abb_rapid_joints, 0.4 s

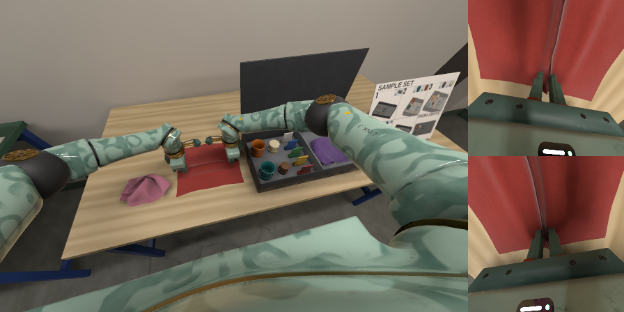R joints 78 15 -110 67 -117 73 -52, 506 -99 13, 0 0 -100, 100 -2 0, 12. L joints 76 17 -105 68 -122 75 -57, 510 111 13, 1 0 -100, -100 2 -1, 13. Torso joints 379. Base. Head -14 55. Camera 121 -17 605, 56 -14 -82, -24 -97 0
T_ROB_R: MoveAbsJ [78.2,14.9,-109.7,67.3,-117.3,72.7,-52.2], vmax, fine, tool0;
T_ROB_R: g_MoveTo 12.3;
T_ROB_L: MoveAbsJ [75.9,17.1,-105.1,67.8,-122.2,75.5,-56.6], vmax, fine, tool0;
T_ROB_L: g_MoveTo 13.0;
Set_torso [379.1];
Set_base [0.0,0.0,0.0];
Set_head [-13.9,55.0];

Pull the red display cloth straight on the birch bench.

T_ROB_R: MoveAbsJ [77.9,14.7,-109.8,66.9,-117.3,72.5,-52.3], vmax, fine, tool0;
T_ROB_R: g_MoveTo 5.3;
T_ROB_L: MoveAbsJ [75.6,16.8,-105.1,66.9,-121.7,75.5,-57.3], vmax, fine, tool0;
T_ROB_L: g_MoveTo 0.0;
Set_base [0.2,-0.1,0.0];
